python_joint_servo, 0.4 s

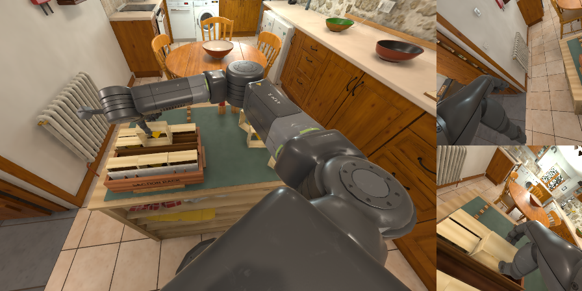R joints 89 24 -89 98 45 -101 99, 537 -107 210, 10 -9 -99, 86 -49 13, 41, tips 15 18 124, 23 74 125, 6 74 125, -9 41 57, -20 38 56. L joints -14 128 36 75 118 -77 9, 459 430 530, 0 -1 -100, -100 0 0, 96, tips 15 12 123, 21 -106 124, 4 -106 125, -13 -107 122, -28 -104 102. Torso joints 366. Base. Head -38 50. Camera 54 -45 603, 50 -39 -77, -61 -79 0
right.servo_j([1.549, 0.419, -1.560, 1.718, 0.786, -1.769, 1.728])
right.gripper.move(0.041)
right.move_thumb(0.015, 0.018, 0.124)
right.move_index(0.023, 0.074, 0.125)
right.move_middle(0.006, 0.074, 0.125)
right.move_ring(-0.009, 0.041, 0.057)
right.move_little(-0.020, 0.038, 0.056)
left.servo_j([-0.251, 2.238, 0.633, 1.314, 2.066, -1.335, 0.160])
left.gripper.move(0.096)
left.move_thumb(0.015, 0.012, 0.123)
left.move_index(0.021, -0.106, 0.124)
left.move_middle(0.004, -0.106, 0.125)
left.move_ring(-0.013, -0.107, 0.122)
left.move_little(-0.028, -0.104, 0.102)
torso.move(0.366)
base.move(0.000, 0.000, 0.000)
head.move(-0.659, 0.876)

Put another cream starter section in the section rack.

right.servo_j([1.513, 0.424, -1.544, 1.595, 0.866, -1.678, 1.641])
right.gripper.move(0.026)
right.move_thumb(0.016, 0.036, 0.121)
right.move_index(0.023, 0.066, 0.124)
right.move_middle(0.006, 0.066, 0.123)
left.servo_j([-0.250, 2.235, 0.631, 1.319, 2.064, -1.333, 0.163])
torso.move(0.368)
head.move(-0.662, 0.875)
